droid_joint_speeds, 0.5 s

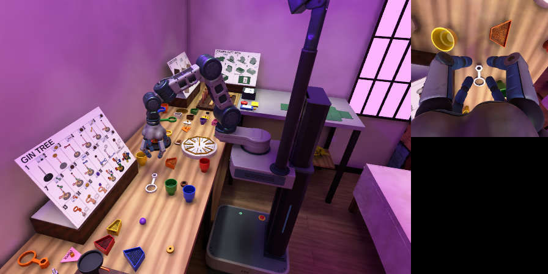R joints -1 -33 17 108 0 55 -112, 528 209 127, 0 0 -100, -83 56 0, 50, tips 0 -34 157, 34 0 158, 0 34 158, -34 0 158. Torso joints 592. Base. Camera 90 1104 802, 18 -84 -51, -97 -24 4

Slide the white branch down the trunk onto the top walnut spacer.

[-0.13, -0.01, 0.22, -0.07, 0.01, -0.14, 0.11, 0.69, 0.000, 0.000, 0.000, 0.000, 0.000, 0.000, 0.000, 0.000, 0.000, 0.000, 0.000, 0.000, 0.000, 0.000, 0.000, 0.000]
